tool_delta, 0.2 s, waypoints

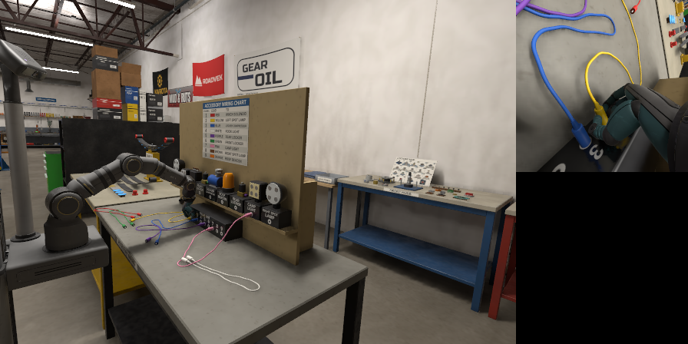R -335 478 1400, 45 89 -1, -68 35 65, 4, tips 17 28 90, 15 50 91, 5 38 52. Base. Camera 1383, 1 15 99, 100 -4 0

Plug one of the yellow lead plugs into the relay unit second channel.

R500499501500500501506t500494500i500505500m500499501 B500500500
